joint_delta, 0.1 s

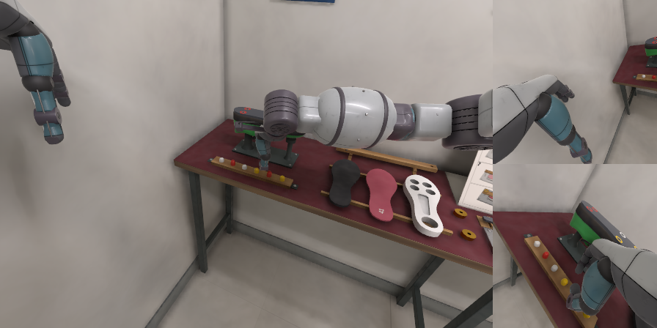R joints 47 43 -62 113 15 -92 88, 607 -192 51, -1 -1 -100, 87 -50 -1, 14, tips 24 34 133, 26 82 135, 9 54 93. L joints 34 31 -3 136 32 -115 26, 537 269 336, 0 0 -100, -100 0 0, 119, tips 21 13 152, 30 -130 154, 6 -130 154. Torso joints 553. Base. Camera 86 195 497, 69 -43 -58, -50 -86 4

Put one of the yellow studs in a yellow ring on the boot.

R492497498491490512503498t501501500i500499500m500500500 B500500500
